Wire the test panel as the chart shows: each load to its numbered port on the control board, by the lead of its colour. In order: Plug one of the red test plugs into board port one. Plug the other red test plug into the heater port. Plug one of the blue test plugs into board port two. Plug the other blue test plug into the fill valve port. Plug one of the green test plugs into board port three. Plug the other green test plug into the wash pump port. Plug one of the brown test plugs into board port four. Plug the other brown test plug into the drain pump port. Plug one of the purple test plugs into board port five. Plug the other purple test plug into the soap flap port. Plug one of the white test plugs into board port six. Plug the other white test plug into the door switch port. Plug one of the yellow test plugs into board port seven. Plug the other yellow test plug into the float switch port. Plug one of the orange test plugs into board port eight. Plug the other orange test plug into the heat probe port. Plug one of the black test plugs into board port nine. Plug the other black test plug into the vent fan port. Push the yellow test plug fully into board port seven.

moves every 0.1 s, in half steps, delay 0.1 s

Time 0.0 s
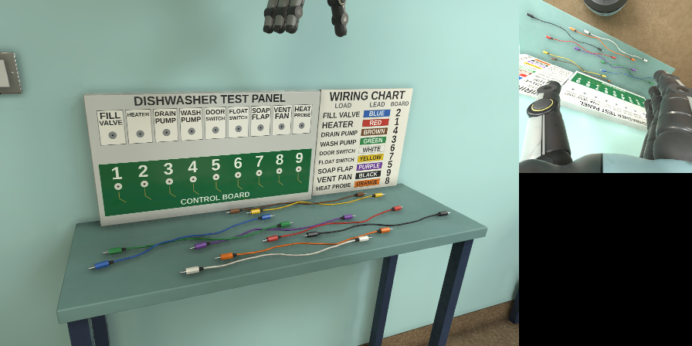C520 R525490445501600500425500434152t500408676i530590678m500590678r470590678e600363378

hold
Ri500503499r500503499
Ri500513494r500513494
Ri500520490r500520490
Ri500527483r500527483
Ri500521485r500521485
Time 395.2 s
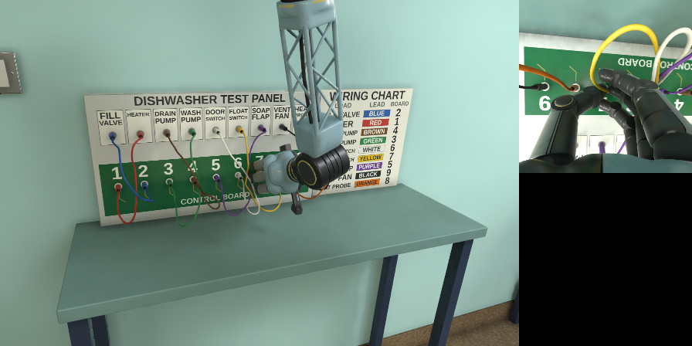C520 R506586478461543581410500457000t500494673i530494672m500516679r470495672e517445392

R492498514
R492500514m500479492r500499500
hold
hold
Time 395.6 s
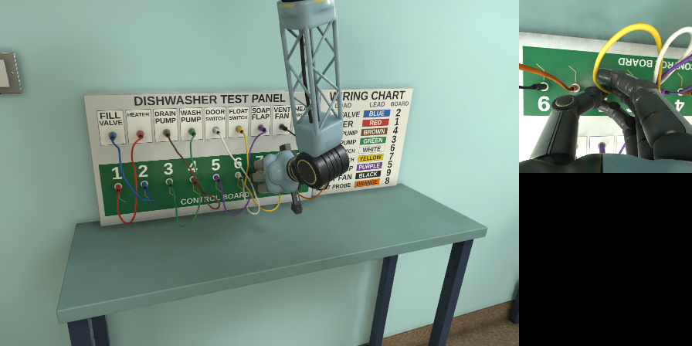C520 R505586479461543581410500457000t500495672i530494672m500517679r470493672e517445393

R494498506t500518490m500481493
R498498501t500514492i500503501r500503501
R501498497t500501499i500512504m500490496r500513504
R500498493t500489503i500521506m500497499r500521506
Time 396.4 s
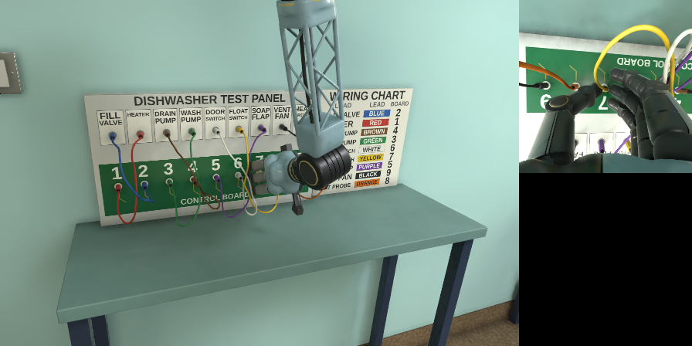C520 R506585476461543582410500457014t500480676i530517678m500517678r470516678e517444391

Rt500501500
hold
Rt500501500
R498500501500498500500
R498502504t500502500i500498500m500497500r500498500
R499502506t500506500i500494500m500494500r500495500
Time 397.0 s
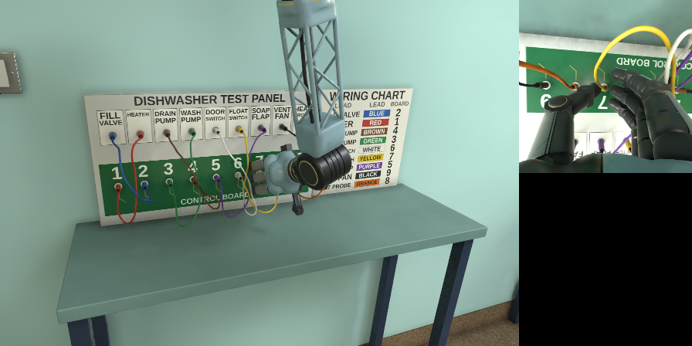C520 R506585476461543581410500456013t500481676i530517678m500517678r470517678e517444391

R502500503r500495500
R505498504t500506500i500494500m500494500r500495500
R505498504t500506500i500494500m500494500r500495500
R505500504t500501500i500494500m500499499r500495500
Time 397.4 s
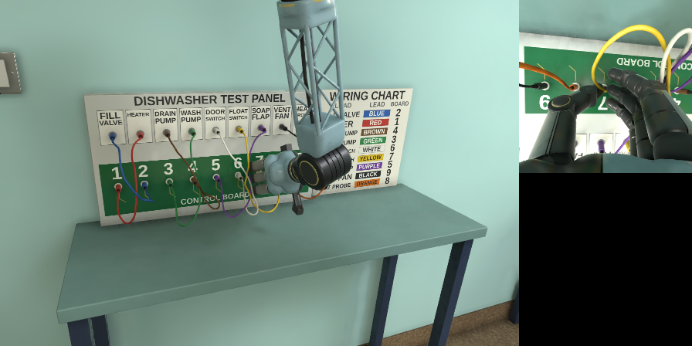C520 R506585477461543581410500456003t500486676i530511678m500513679r470511678e517444392

R503500505i500494500r500494500
R503500508i500495500r500494500
R501500509t500506497i500497498m500494498r500498498
R499498510t500517492i500493496m500489496r500494496
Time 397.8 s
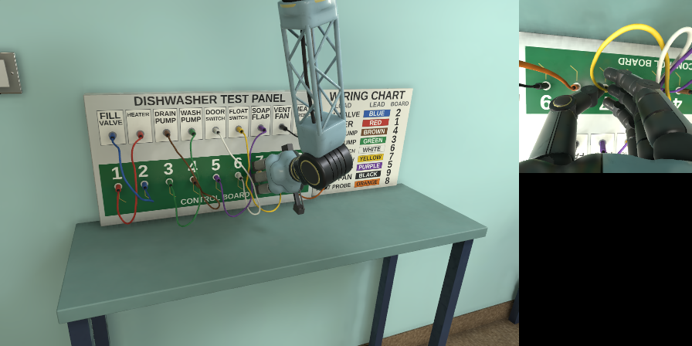C520 R506585478460543581410500456004t500487676i530505679m500514679r470505679e517444392

R497498514t500525487i500489494m500483494r500490494
R495498515t500526486i500489495m500481493r500490495
R495498518i500493496
R493498516t500521488i500498499
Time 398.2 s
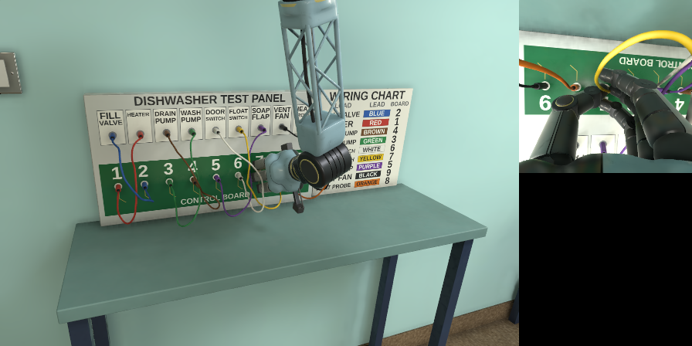C520 R506585479460543581410500456000t500495673i530493673m500517680r470495672e518444393

Rr500499500
hold
hold
R500498514
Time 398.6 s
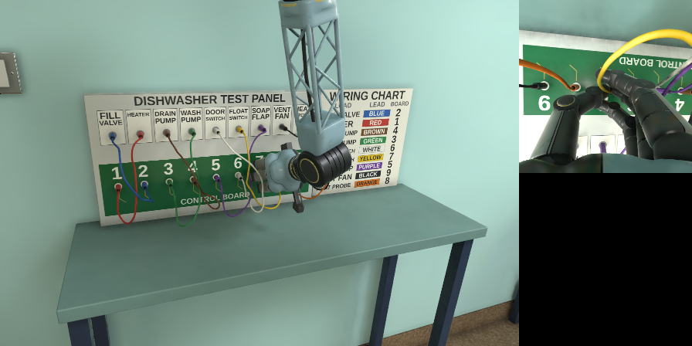C520 R506585479460544581410500456000t500496673i530492672m500519680r470494672e518444393

R502496515
R502498515
R502500515
R500504514
